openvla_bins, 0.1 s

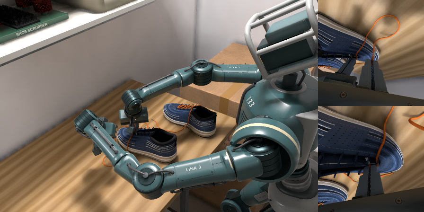R -99 93 1309, 0 56 83, -99 12 -8, 2. L -187 116 1192, 23 32 92, -97 -3 25, 2. Base. Camera 919, -3 -82 -57

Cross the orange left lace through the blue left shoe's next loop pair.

129 128 126 127 130 130 0 128 128 128 128 128 128 1 128 128 128
